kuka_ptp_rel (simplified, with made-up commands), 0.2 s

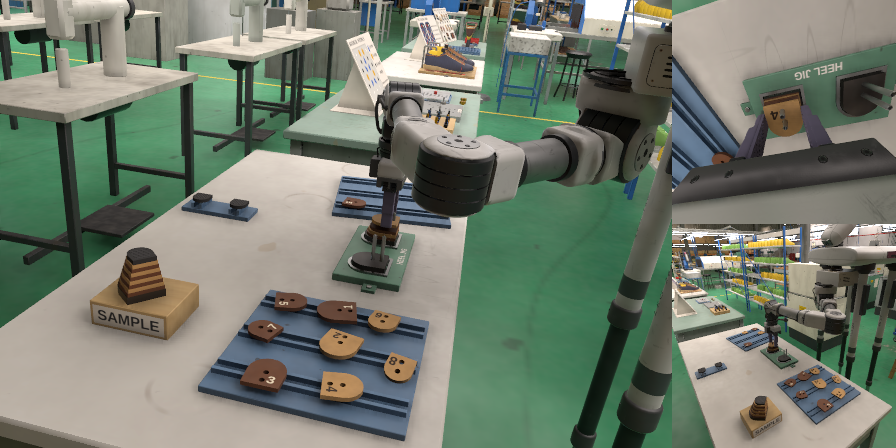R joints -62 89 87 133 89 93 102, 590 -27 66, -1 0 -100, -12 99 0, 47. Torso joints 616. Base. Camera 345 1025 494, 29 -87 -39, -93 -35 8

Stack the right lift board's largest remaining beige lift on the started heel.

PTP_REL {A1 -0.02, A2 -0.33, A3 0.86, A4 0.00, A5 0.78, A6 -0.40, A7 0.04}
GRIP(61.6)
